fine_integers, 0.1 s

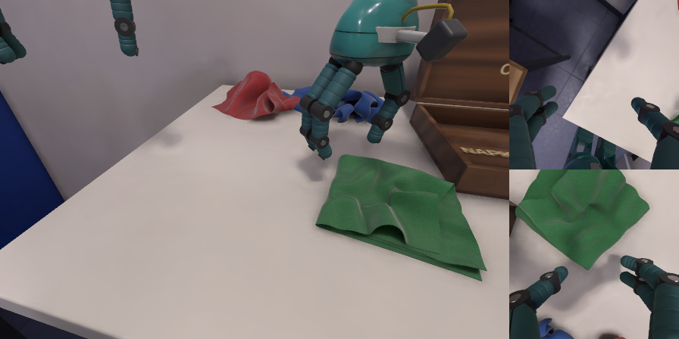R 491 -25 55, -1 1 -100, -57 82 2, 67, tips 0 -43 145, 12 41 146, -12 41 147. L 426 283 160, 0 1 -100, 49 -87 -1, 96, tips 0 57 146, 12 -56 146, -12 -56 147. Base. Head 14 34. Camera 194 22 195, 80 20 -57, 25 -97 0
49085,-2532,5506,9451,-29953,-245,6717,0,-4283,14549,1151,4149,14649,-1152,4140,14659,42570,28251,15985,-30334,-7882,22,9588,0,5734,14565,1151,-5574,14636,-1151,-5553,14681,0,0,0,2482,6010

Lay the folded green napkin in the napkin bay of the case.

49032,-2541,5344,9454,-29956,-241,6767,0,-4304,14580,1151,4186,14651,-1152,4178,14660,42569,28252,15983,-30334,-7882,23,9609,0,5681,14548,1151,-5582,14628,-1151,-5589,14677,-1,-19,0,2481,5991
